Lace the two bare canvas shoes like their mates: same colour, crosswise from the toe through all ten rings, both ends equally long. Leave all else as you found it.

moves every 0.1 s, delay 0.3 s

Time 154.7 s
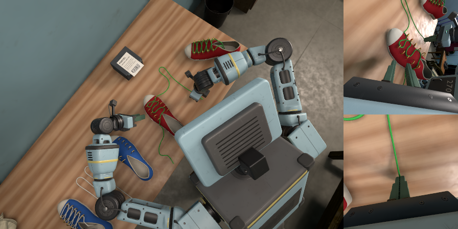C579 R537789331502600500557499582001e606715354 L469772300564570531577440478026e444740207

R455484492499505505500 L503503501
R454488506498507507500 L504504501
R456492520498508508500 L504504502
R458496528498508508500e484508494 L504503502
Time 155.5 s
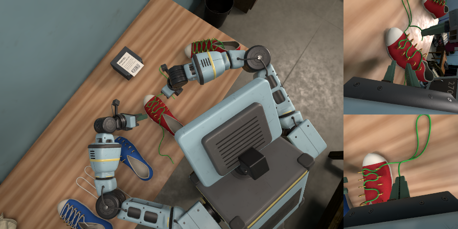C579 R500777332485599497569513571001e584714346 L471775301564570531577440478026e444741207

R460491475499504505500e471499477 L501502500
R468493466499503505500 L501501500
R477497466500503503500 L501501500500499500500
R483499472500503502500 L501500501
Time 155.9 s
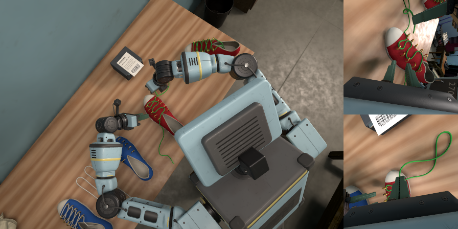C579 R481773333475597496574522563001e572717339 L472776302564570531577439478026e444742208

R491504483 L501501501
R497509494500500501500
R500507500
hold
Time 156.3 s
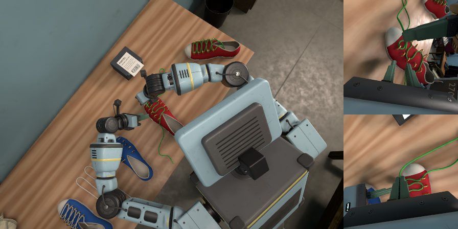C579 R471772320471596497576525560001e563716331 L473776302564570531577439479026e444742207

hold
hold
R501501500497500499500 L500501500500500500494
R501502500495500498500
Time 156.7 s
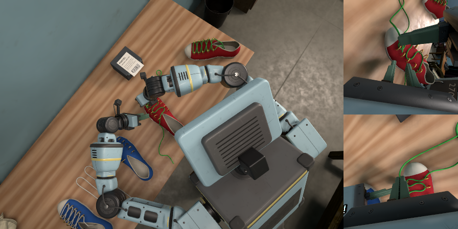C579 R471774319470595497576526560001e562718331 L473777302564570531577439479026e444742208

R502504500492500496500 L500501500500501500500
R502505498490500495500 L501500500
R503505498492500496500 L501501501499501500500
R503504497495501497500 L501501501499501500500
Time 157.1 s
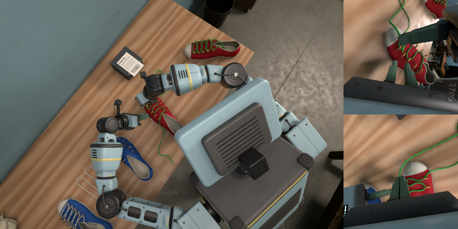C579 R471775319472596492576527559001e562719331 L473777302564570531577440479020e444742208

R504503496498502498500 L502501501499502500500
R504503494500504499500e502495502 L502502501499502500500
R504502497502508499500 L502502501499502500500
R504501498503513499500 L501501501499501500500
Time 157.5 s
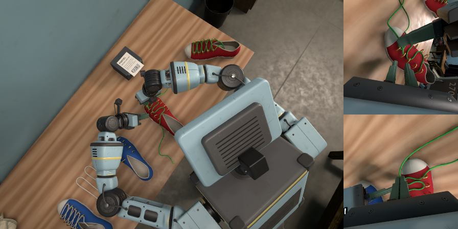C579 R472777318478596482578529555001e561723330 L473777302565570529576439478020e444742209

R504501498503516499500 L501501501499501500500
R504501498503516499500 L501501501499501501500
R504500498503516499500 L501501501499501501500
R504500498503516499500 L501501500
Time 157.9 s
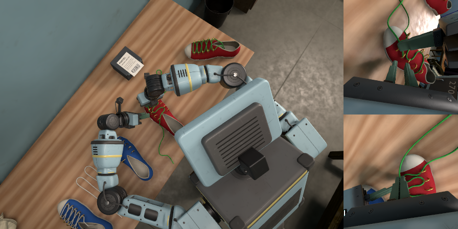C579 R474778316477597488586526543001e562720331 L474778303565571527576439477020e445743211

R503501498503514499500e498488495 L501501500500501500500
R502501498502511499500
R502500499501508499500
R502500500501505500500
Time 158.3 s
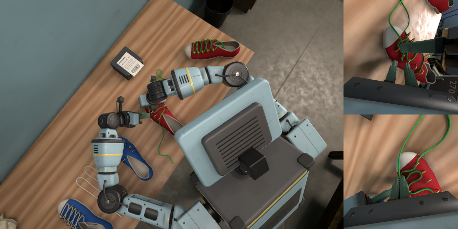C579 R476778316476597499595523522001e563716331 L474778303565572525576439477020e445742212

hold
hold
hold
hold
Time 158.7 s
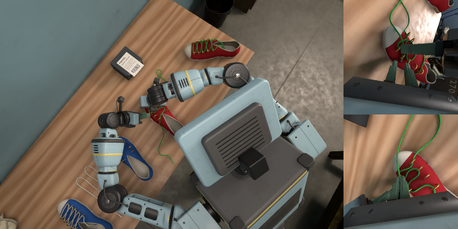C579 R477778315477597503597523512001e563713330 L475778303565572525576439476020e445743212

L502503501498502500489
L504506502498503500500
L505506503498502500500
L505506502499501500500
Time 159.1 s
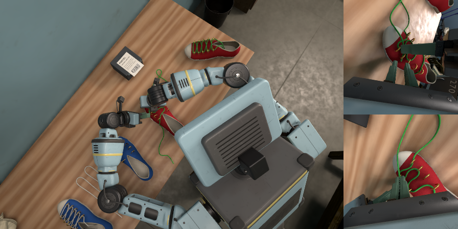C579 R477778315477597504597523512001e563713330 L475778303565572524576439476017e445743212

L504505501
L503504501
L502502500
L501501500
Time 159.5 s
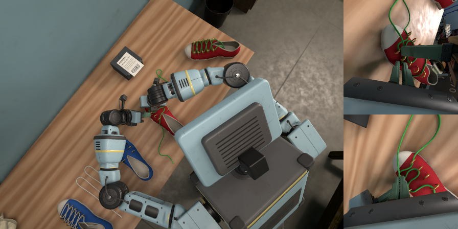C579 R477778316477597504597523512001e563713330 L477781304566572521575439475008e446743215

hold
L500500500500500500492
hold
hold
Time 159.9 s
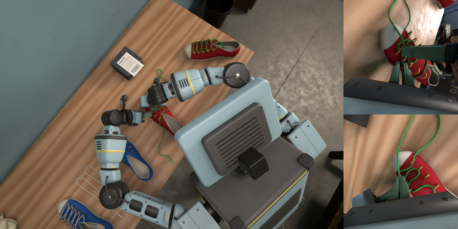C579 R477778315477597504597523512001e563713330 L477782304566572521575439475008e446744215

hold
hold
hold
R500500499500500499510
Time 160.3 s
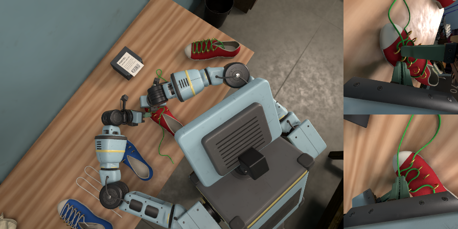C579 R477778316477597504597523512001e563713330 L478782304566572521575439475002e446744215

R500500500500500499507
R500500500500500500500
hold
R500497500 L500500498499501499500
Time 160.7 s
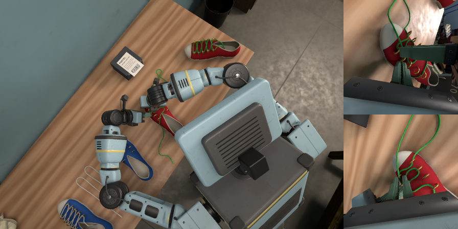C579 R477778315477597504597522512011e563713330 L477782304566572521575439475003e446744215

R502492500 L500500495497503498500
R503488497499501500500 L501501492494505498500
R503486492497502501500 L502502489493507497500
R503488486494505501512 L501498487492505496500
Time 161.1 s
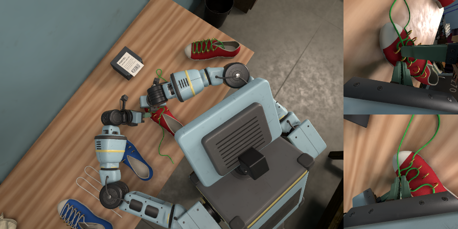C579 R477777315477597504597522512006e563713330 L477782303567572519574438475003e446744216

R503492478492508502500 L497491484492501496500e498493497
R502495475491508502500 L497487482492498495500
R501496477491507502500 L500489479492496494500
R500501484494505501500 L503493482493496495500
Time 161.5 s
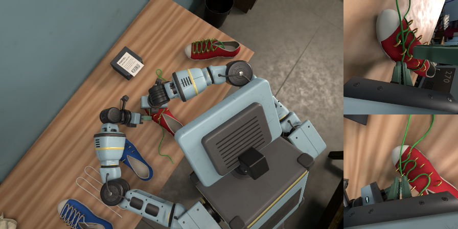C579 R478772312476597500597524507007e564710331 L478782299571570507569432476003e447744218

R498506493 L503496488494497497500
R498506498 L501498494497498498500
R499503500 L500499498
hold
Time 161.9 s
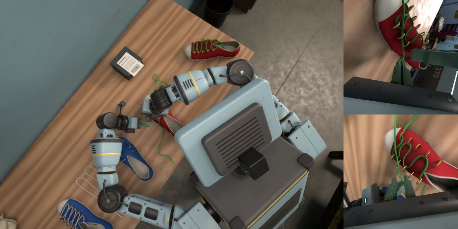C579 R478772302473596492596527493018e565710331 L478777290576565503565425489003e445742212

hold
R499504500500499500496e498499498 L500500500
R497508499
R496509499500498500500
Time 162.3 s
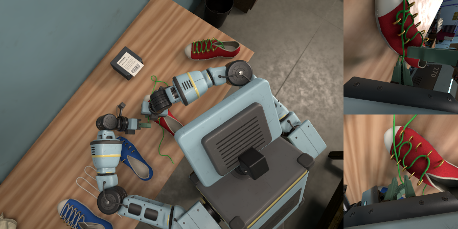C579 R478773302473596492596527494018e564711331 L478777289577564503564424491003e445742211

R497507499500498500500
R498504500
hold
hold
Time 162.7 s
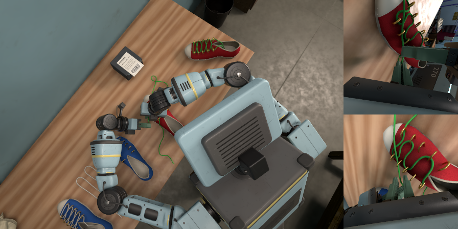C579 R477776302473596491596526496014e563712330 L478777289577564503564424491003e445742211

R500500500500500501486
hold
hold
hold
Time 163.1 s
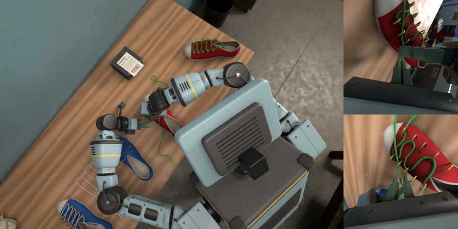C579 R476777302473596491596527496014e563713330 L478777289577564503564424491003e445742211

hold
hold
L500500500499500500510
L500500500499500500507
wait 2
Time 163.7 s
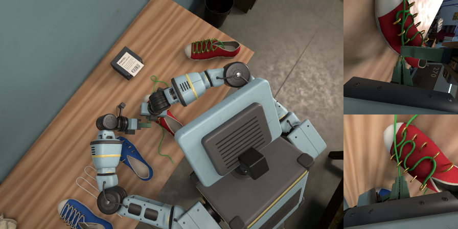C579 R476777302472596491596527496001e563713330 L478777289577564503564424491003e445742211

L497497500
L492493500
R501497501 L490490500503501501503
R502491503499501501500 L494490501508503503500
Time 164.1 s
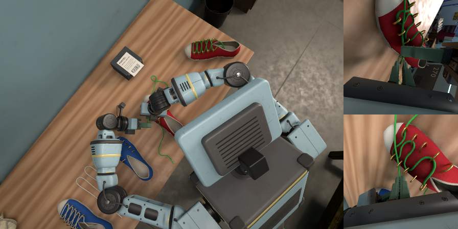C579 R476777302472596491596527496001e563713330 L478777289577564502564424491009e445742211

R503489508497502505500 L500492502512504505500
R505493514495504508500 L506495503514505507500
R506497516494505509500 L508497504515505507500e498497490
R505500514495504508500 L509496504515505507500e498496489
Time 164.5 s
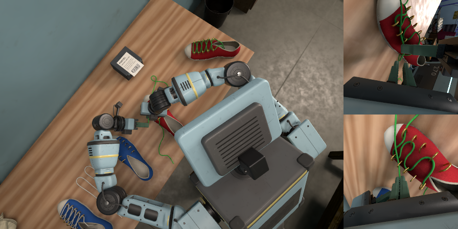C579 R477775302472595490596528495001e564712331 L474773289575565504565426486012e445741211

R504501510496503506500 L508496503515505507500e498498489
R502501506498502504500 L508497503515506507500e498499489
R501500503499501502500 L508496503515506507500e499501490
R500500501499501501500 L508496503515505507500e499502489
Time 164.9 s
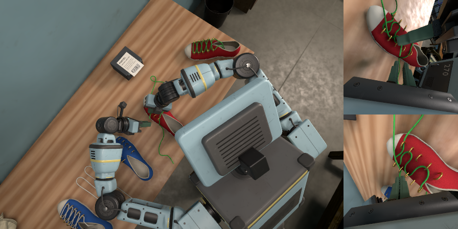C579 R479773308459590485591539487001e573713339 L478771291569571514571438465012e444740206

L508496503516505507500e499501488
L508497503515505507500
L508496503514505506500
L507497503513504505500
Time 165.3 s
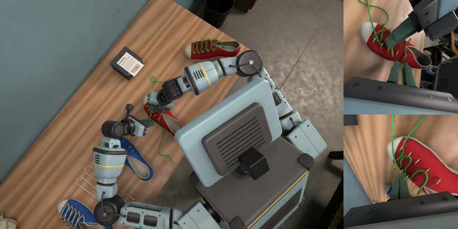C579 R480773310455588484589543484001e576714342 L481769292563574526573457447012e443740201

L507501504509503504500
L508506505504502502500
L508509505502501501500
L507509504
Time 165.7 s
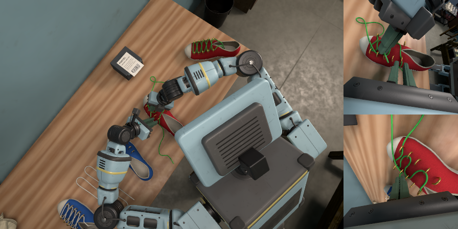C579 R480773310455588484589543484001e576714342 L485768294558572537571477434012e443741197

L505506503
hold
hold
L499500500500500500488
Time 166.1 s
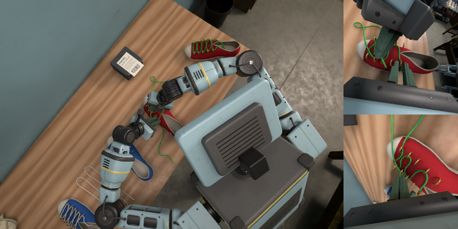C579 R480773310455588484589543484001e576714342 L488771296557572540570482431012e443743198

hold
L500500500
hold
R501500501 L500500500500500500500
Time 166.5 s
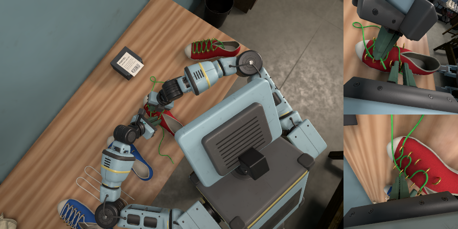C579 R480773310455588484589543484001e576714342 L489772296557572540570482431005e443743199

R506498505500501501500
R514496512498501503500
R524493522496503506500e536498520
R533493529496504507500
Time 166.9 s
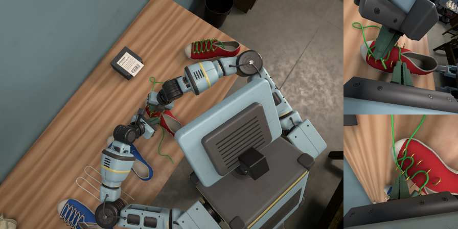C579 R480773310455588484589543484001e576714342 L488772296557572539571481432003e443743199

R537498532496504507500
R535507532495503507500
R526516524496502506500e539516513
R516521514498502504500
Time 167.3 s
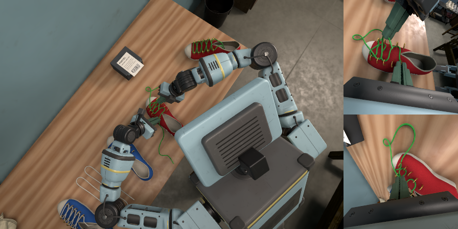C579 R492771320446582482584550477001e591714349 L488772296557572539571481432003e443743199

R507519505499502502500
R501513501499501501500
R499507501
R498502501 L500500499500500500510
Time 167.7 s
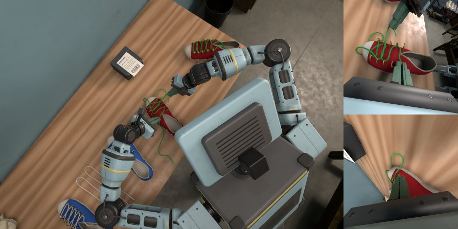C579 R502778329439577480579555471001e608720356 L488772296557572539571481432003e443743199

R497500501499501501500 L500500499500500500509
R495499501499501502500 L499499499
R494499502499501502500 L495494497
R493499503499501502500 L492488496500499501514
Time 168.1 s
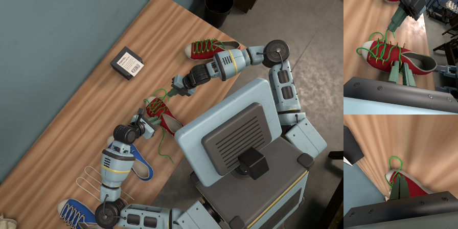C579 R501780329438576480578555471001e608723356 L489772296557572539571481432013e443743199

R492499503498501503500 L494488502497493504500e499487502
R492499502498501503500 L499492510494488506500e499483510
R492499503498502502500 L503495516493485507500e500483517
R492500503498502502500 L504497517492485507500e501484520
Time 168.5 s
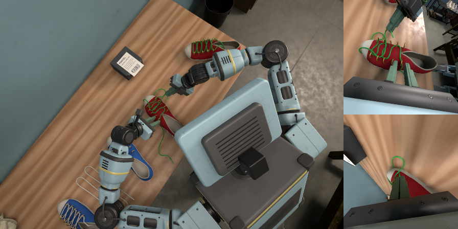C579 R499780330436574479576557468001e607724356 L486769295556573540572481434025e443742198

R492499501499501503500 L504496517493485507500
R493499500499501502500 L504497517493484507500
R495499498 L504497517493484507500
R496500496 L503496516493485507500
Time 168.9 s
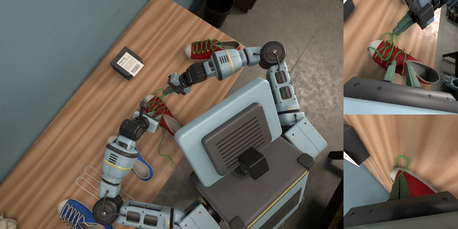C579 R495780331432570479573559465001e606726356 L487766302538583542587484453026e443735204

R497500496 L503497514493487506500
R498500497 L503498511495489505500
R499500498 L502502508497493503500
R499500498 L501505506
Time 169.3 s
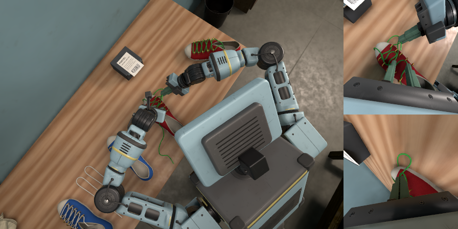C579 R493780330431570479572560464001e604726355 L489765309519590539597490476026e446728216

L501505503
L500502500500500500500
L500500500
L500500500
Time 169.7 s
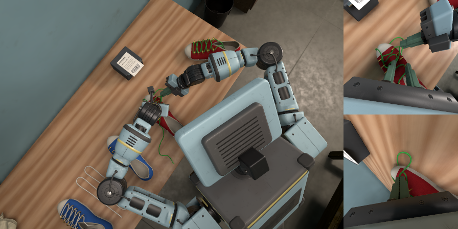C579 R492780329431570479572560464001e603726355 L489766312512592537599493485026e448725223

R500500500 L500500500500500500494
R500500495499499501500
R501500490498499501500 L500501500501500500500
R501501489498500500500 L500502500502500500500
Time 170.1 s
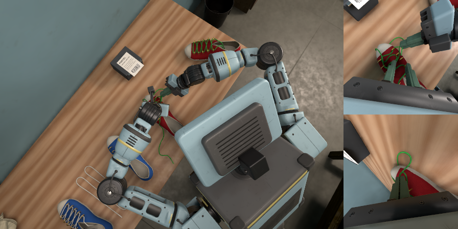C579 R492780329431570479572560464001e603726355 L490766312512592537599493485023e448725223

R500501491497501500500 L501502500503499499500
R499501493494502500500 L501503500505499498500
R500501496489503501500e503506501 L501504500505499498500
R501501497486505501500e507511502 L500504500505499499500
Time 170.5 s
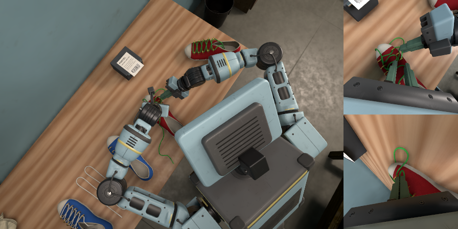C579 R492780325431568477571559463001e603726355 L490767312512591539599493486020e448726223

R501502496484506501500 L501503501505499499500
R500502495483506501500 L501503500505499499500e498501493
R500502496484506500500 L500502500504499499500
R501502496486505500500 L500502500503500499500
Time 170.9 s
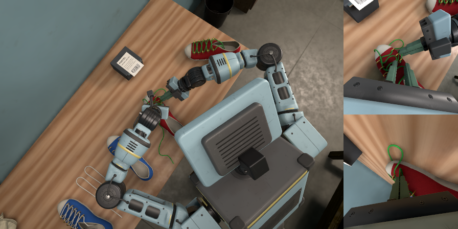C579 R492780323429564471569554451001e604729356 L490768312513588545599492487020e447728219

R500501497488504501500 L500502500502500499500
R500501498492503501500 L500501500
R500500499495502500500 L500500500501500500500
hold
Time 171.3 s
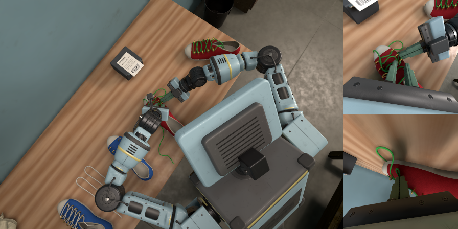C579 R493781321425555462563539433001e607737356 L490770312515585551599491487020e446729217

hold
hold
L500502501503500499489
L500503501507500499500
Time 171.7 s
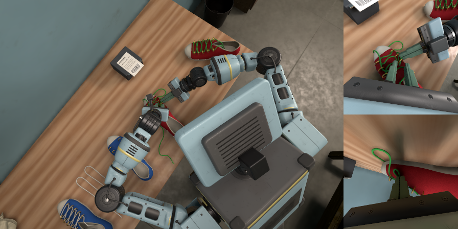C579 R492781320424552460561534429001e608740356 L490770312515584552599491487020e446730216

L500505500511501498500
L501506501515502497500
L501506501516502498500
L501505501513501498500
